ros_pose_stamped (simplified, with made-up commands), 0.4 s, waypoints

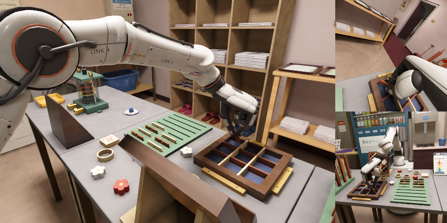R 833 -62 68, 8 -2 -100, 64 -76 7, 0, tips 21 55 176, 23 77 178, 9 63 90, -15 60 80, -31 60 72. Base. Camera 237 -324 416, 64 65 -40, 71 -71 -2
pose: {position: {x: 0.8325, y: -0.0617, z: 0.0676}, orientation: {x: 0.938, y: 0.344, z: 0.035, w: 0.022}}
gripper: {position: 0.0000}
thumb: {thumb_x: 0.0213, thumb_y: 0.0551, thumb_z: 0.1759}
index: {index_x: 0.0232, index_y: 0.0766, index_z: 0.1778}
middle: {middle_x: 0.0090, middle_y: 0.0632, middle_z: 0.0895}
ring: {ring_x: -0.0145, ring_y: 0.0599, ring_z: 0.0797}
little: {little_x: -0.0312, little_y: 0.0598, little_z: 0.0725}
base: {forward: 0.0000, left: 0.0000, turn_left: 0.000}

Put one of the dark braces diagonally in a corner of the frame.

pose: {position: {x: 0.8322, y: -0.0620, z: 0.0618}, orientation: {x: 0.938, y: 0.344, z: 0.035, w: 0.027}}
thumb: {thumb_x: 0.0222, thumb_y: 0.0632, thumb_z: 0.1736}
index: {index_x: 0.0245, index_y: 0.0687, index_z: 0.1751}
middle: {middle_x: 0.0089, middle_y: 0.0626, middle_z: 0.0898}
ring: {ring_x: -0.0147, ring_y: 0.0595, ring_z: 0.0798}
little: {little_x: -0.0304, little_y: 0.0594, little_z: 0.0727}
base: {forward: 0.0001, left: -0.0001, turn_left: 0.000}
